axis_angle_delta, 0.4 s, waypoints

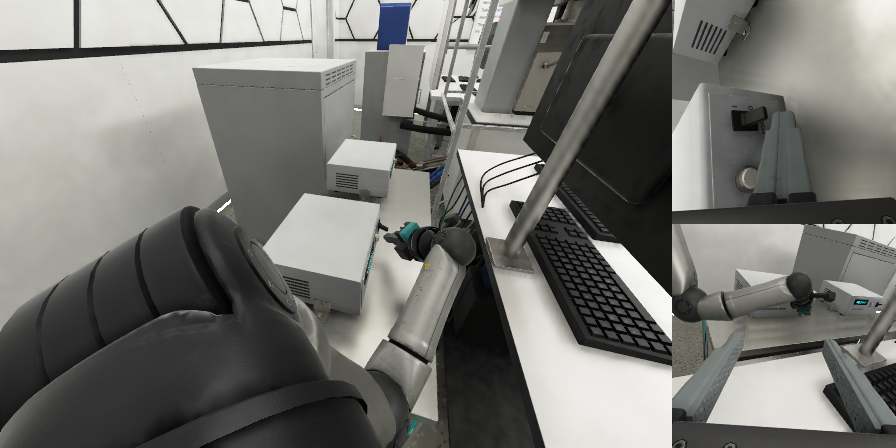R 424 -38 956, -25 95 -17, 95 27 15, 80. L 412 438 811, 15 81 -56, 39 -57 -72, 0. Camera 52 76 1226, 39 70 -60, 87 -49 0

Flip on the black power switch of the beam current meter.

left position: 0.2 0.8 0.4; gripper: 0.0
